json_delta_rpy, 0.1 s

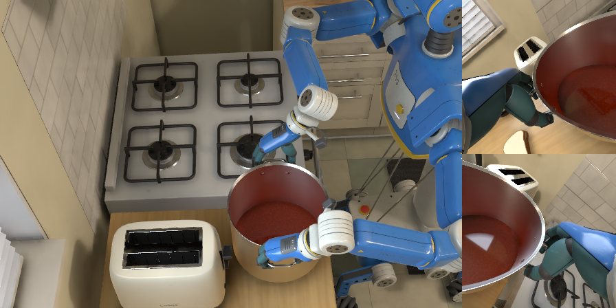R 530 221 207, -1 13 -99, 99 -13 -2, 52, tips 15 12 124, 21 86 125, 4 72 125. L 565 481 208, -3 -15 -99, -99 12 2, 53, tips 14 -11 124, 20 -86 125, 4 -72 125. Camera 711 1115 1454, -5 -61 -79, -99 14 -5

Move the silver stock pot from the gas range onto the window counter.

{"right": {"position": {"x": -0.4, "y": 0.2, "z": -4.6}, "grip": 0.39}, "left": {"position": {"x": -0.6, "y": 0.5, "z": -4.6}, "grip": 0.40}}
